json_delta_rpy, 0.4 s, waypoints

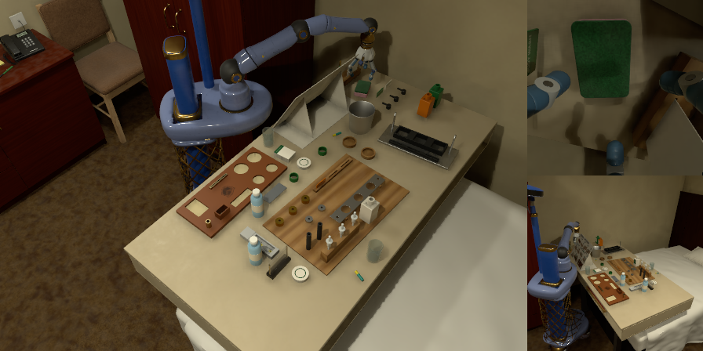R 687 125 964, -1 1 -100, -53 85 2, 87, tips 0 -52 147, 45 26 147, -45 26 146. Base. Camera 72 -1705 2332, 4 67 -74, 99 -11 -5

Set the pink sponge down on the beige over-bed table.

{"arm": {"position": {"x": 5.0, "y": -11.6, "z": -18.1}, "rotation": {"roll": 0.0, "pitch": 0.0, "yaw": 0.9}, "thumb": {"thumb_x": 0.0, "thumb_y": -0.2, "thumb_z": 0.0}, "index": {"index_x": 0.3, "index_y": 0.1, "index_z": 0.0}, "middle": {"middle_x": 0.0, "middle_y": -0.4, "middle_z": 0.0}}}
